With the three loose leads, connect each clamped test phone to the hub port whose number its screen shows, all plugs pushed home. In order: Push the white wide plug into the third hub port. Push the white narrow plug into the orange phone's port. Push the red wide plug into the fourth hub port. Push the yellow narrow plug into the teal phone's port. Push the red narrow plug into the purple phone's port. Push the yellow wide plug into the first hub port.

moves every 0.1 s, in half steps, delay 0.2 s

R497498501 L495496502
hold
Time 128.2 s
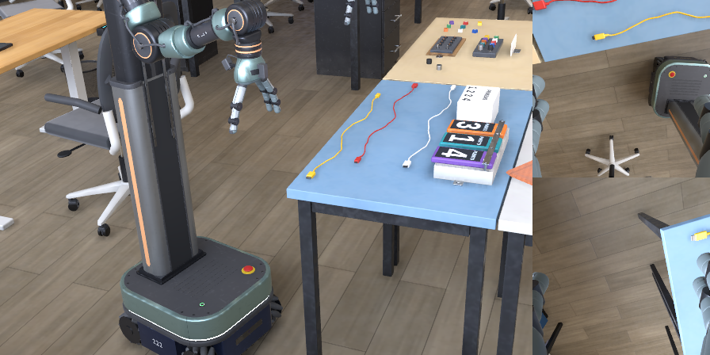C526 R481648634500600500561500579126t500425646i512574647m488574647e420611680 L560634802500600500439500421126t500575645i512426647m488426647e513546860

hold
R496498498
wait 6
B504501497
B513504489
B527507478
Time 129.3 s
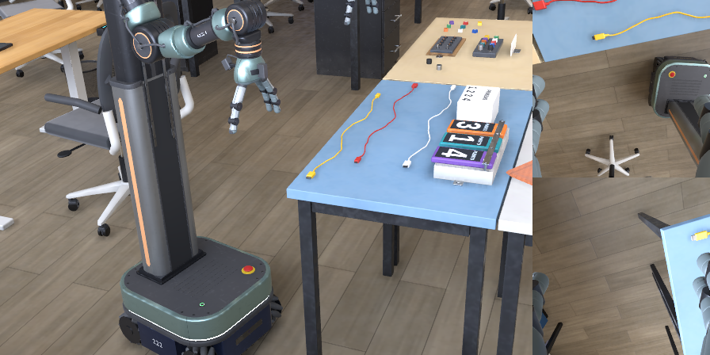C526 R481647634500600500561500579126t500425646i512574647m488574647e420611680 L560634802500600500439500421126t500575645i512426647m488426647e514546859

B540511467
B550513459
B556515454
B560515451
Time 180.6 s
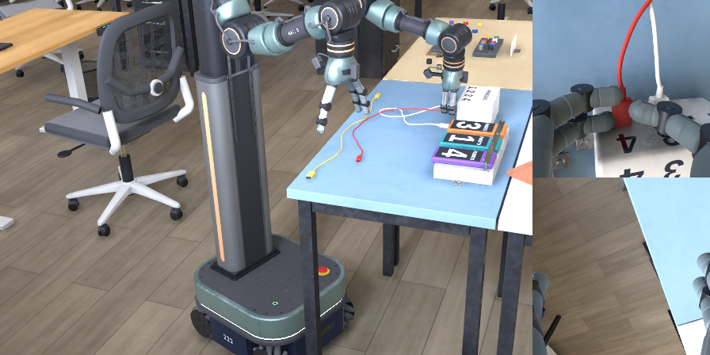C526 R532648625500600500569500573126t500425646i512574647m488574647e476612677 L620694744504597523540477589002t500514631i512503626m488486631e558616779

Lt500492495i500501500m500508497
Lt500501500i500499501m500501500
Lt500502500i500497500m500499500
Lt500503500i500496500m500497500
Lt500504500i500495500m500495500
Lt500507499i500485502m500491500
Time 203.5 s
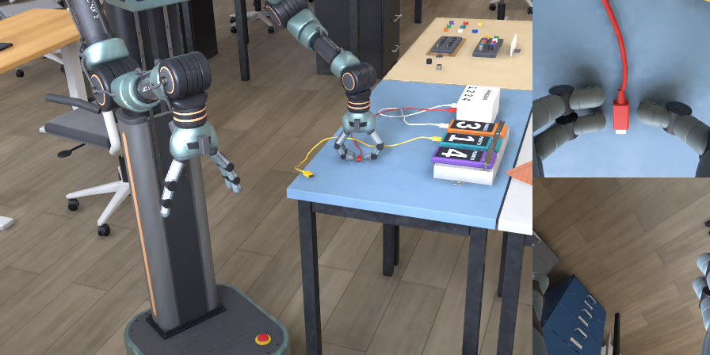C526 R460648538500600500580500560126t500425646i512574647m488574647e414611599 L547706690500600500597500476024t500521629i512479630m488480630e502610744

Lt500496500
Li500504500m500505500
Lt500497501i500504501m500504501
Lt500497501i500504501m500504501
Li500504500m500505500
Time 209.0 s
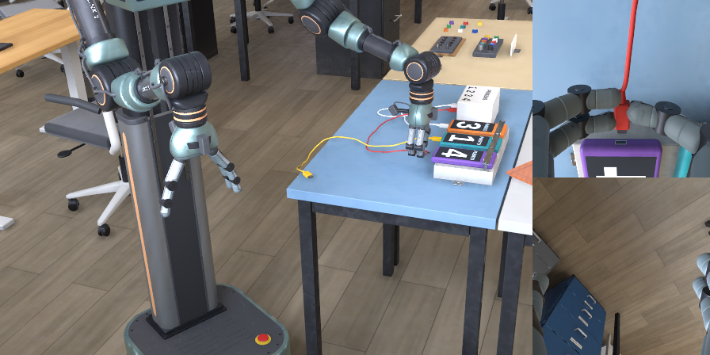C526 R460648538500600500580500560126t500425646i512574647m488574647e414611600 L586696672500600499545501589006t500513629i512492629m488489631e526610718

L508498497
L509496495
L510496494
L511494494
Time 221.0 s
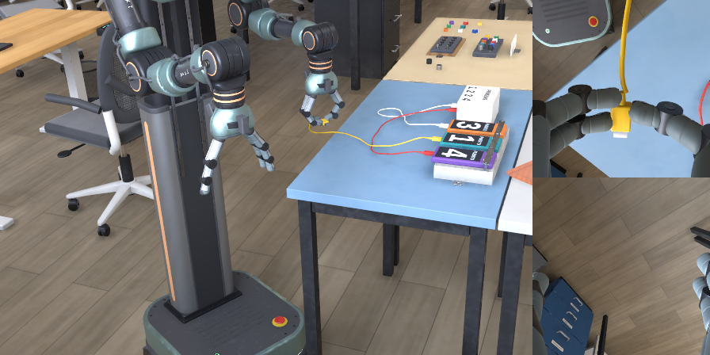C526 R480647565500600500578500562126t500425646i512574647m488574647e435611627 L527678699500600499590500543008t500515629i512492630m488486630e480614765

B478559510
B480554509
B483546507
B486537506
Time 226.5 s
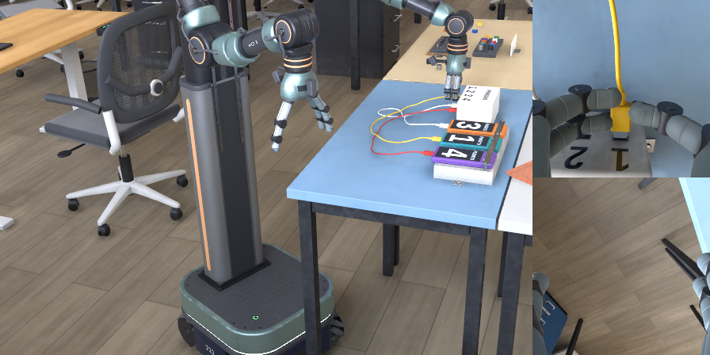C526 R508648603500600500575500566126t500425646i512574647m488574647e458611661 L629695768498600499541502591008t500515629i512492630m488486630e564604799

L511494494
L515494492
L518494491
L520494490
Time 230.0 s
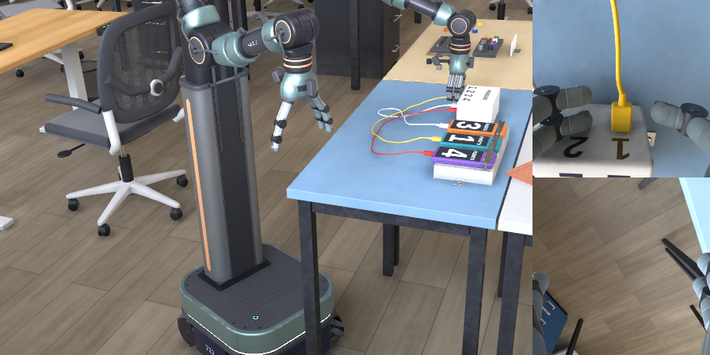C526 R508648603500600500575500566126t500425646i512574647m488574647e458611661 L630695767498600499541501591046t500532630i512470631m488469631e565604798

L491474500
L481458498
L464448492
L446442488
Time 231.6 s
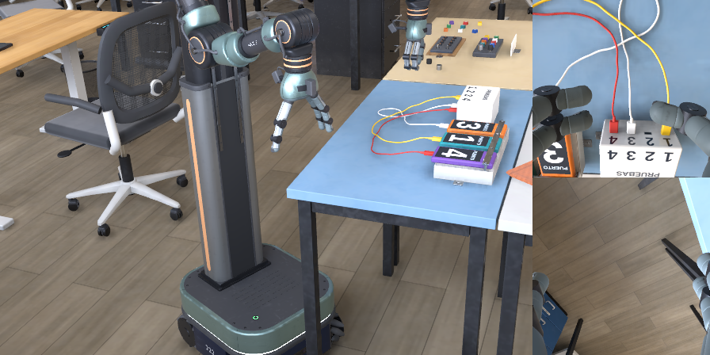C526 R508648603500600500575500566126t500425646i512574647m488574647e458611661 L596665757499600499541501591045t500532630i512470631m488469631e565579826

hold
hold
hold
hold
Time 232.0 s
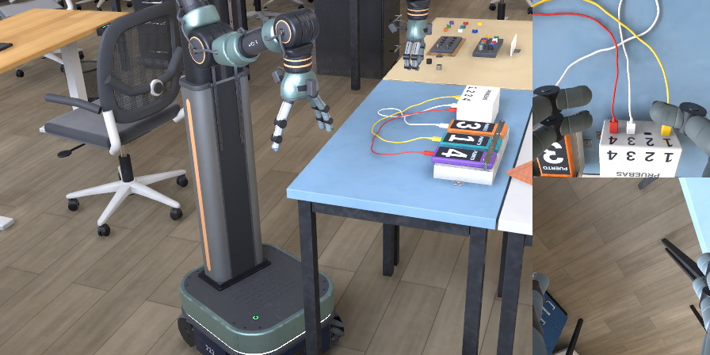C526 R508648603500600500575500566126t500425646i512574647m488574647e458611661 L596665757498600499541502591045t500532630i512470631m488469631e565579826

hold
hold
hold
hold
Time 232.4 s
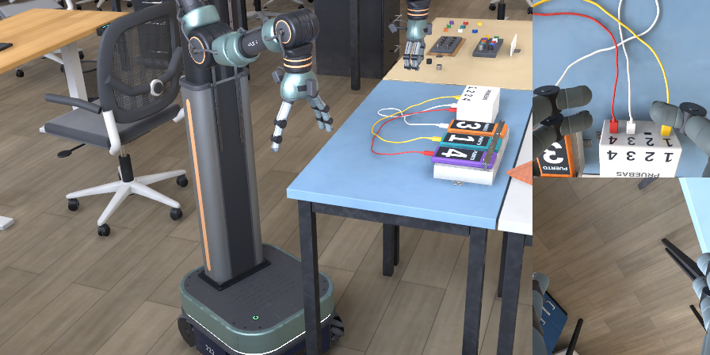C526 R508648603500600500575500566126t500425646i512574647m488574647e458611661 L596665757498600499541502591045t500532630i512470631m488469631e565579826

done
